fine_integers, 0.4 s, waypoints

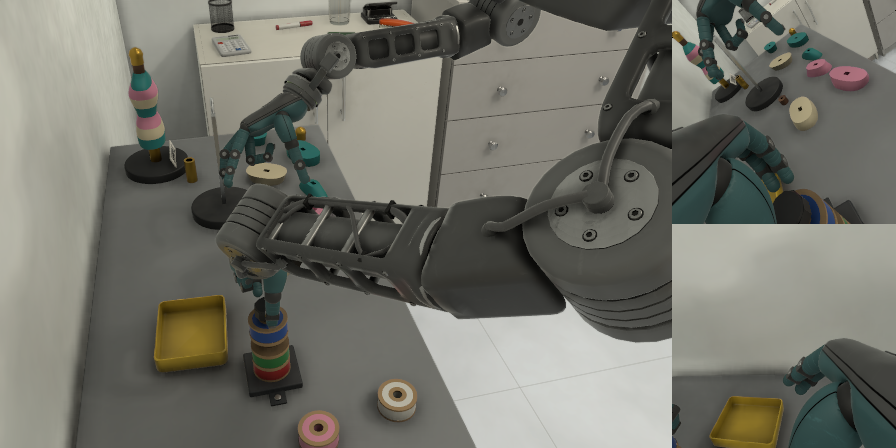R 364 -158 208, 16 62 -77, 97 -25 0, 96, tips 15 -12 123, 23 106 124, 6 106 125, -10 40 66. L 414 46 139, 1 0 -100, 4 100 0, 46, tips 15 -16 124, 24 -77 125, 7 -78 125, -10 -40 66. Base. Camera 517 650 702, -26 -77 -58, -95 31 0
36441,-15834,20752,-20628,-16063,-7551,9600,1501,-1229,12298,2317,10557,12427,590,10635,12532,-1032,3983,6589,41380,4554,13855,703,31266,38,4644,1493,-1591,12407,2356,-7700,12541,665,-7770,12481,-980,-3994,6590,0,0,0

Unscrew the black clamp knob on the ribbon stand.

36401,-15815,20751,-20619,-16058,-7544,9600,1492,-1200,12307,2308,10568,12423,597,10635,12531,-1034,3983,6579,41453,4547,13780,13094,28389,-5,4628,1536,-1526,12412,2351,-7684,12540,615,-7803,12472,-978,-3994,6600,-10,-3,0
